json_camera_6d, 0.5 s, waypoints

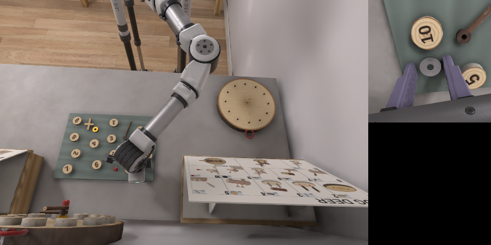R -157 172 740, -6 38 93, -9 -92 37, 35. Base. Camera 1558, 5 -38 -92
{"arm": {"position": [-0.157, 0.172, 0.740], "rotation": [-0.994, 0.065, -0.090, -0.094, -0.925, 0.369], "gripper": 0.035}, "base": [0.000, 0.000, 0.000]}

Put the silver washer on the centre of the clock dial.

{"arm": {"position": [-0.157, 0.172, 0.742], "rotation": [-0.994, 0.065, -0.090, -0.094, -0.926, 0.366], "gripper": 0.017}, "base": [0.000, 0.000, 0.000]}
